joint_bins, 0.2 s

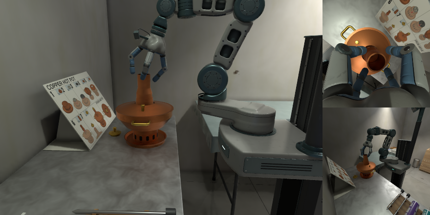R joints 34 -23 -30 125 -12 65 85, 471 -110 1111, 34 2 -94, 8 -100 1, 74, tips 0 -46 157, 46 0 157, 0 46 158, -47 0 157. Torso joints 590. Base. Camera 328 739 1223, 8 -96 -28, -100 -9 0

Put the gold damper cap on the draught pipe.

131 126 132 106 117 145 138 96 128 134 129 120 128 128 128 120 128 136 128 128 128 128 128 128
